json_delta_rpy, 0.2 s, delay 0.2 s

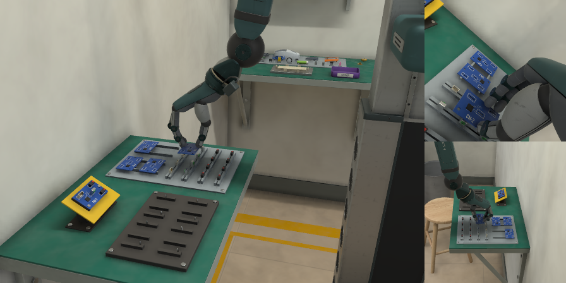R 104 -506 60, 6 0 -100, -1 -100 0, 22, tips 14 27 124, 22 62 125, 4 66 125. Base. Camera 880 -249 427, -88 -23 -41, -26 97 0

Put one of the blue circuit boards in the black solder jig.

{"arm": {"grip": 0.08}, "base": {"forward": 45.6, "left": 0.0, "turn_left": 0.0}}
